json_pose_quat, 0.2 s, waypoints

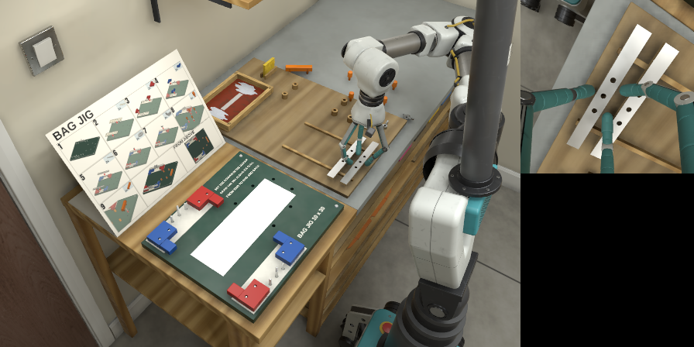R 333 -239 38, 0 0 -100, 100 -7 0, 37, tips 0 -25 199, 21 12 199, -21 12 199. Base. Camera 56 705 1004, 36 -57 -73, -85 -53 -1
{"arm": {"position": [0.333, -0.239, 0.038], "rotation": [0.000, -0.732, -0.681, -0.003], "gripper": 0.037, "thumb": [0.000, -0.025, 0.199], "index": [0.021, 0.012, 0.199], "middle": [-0.021, 0.012, 0.199]}, "base": [0.000, 0.000, 0.000]}

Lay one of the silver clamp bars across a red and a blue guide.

{"arm": {"position": [0.332, -0.238, 0.029], "gripper": 0.038, "thumb": [0.000, -0.025, 0.200], "index": [0.022, 0.013, 0.200], "middle": [-0.022, 0.013, 0.200]}}
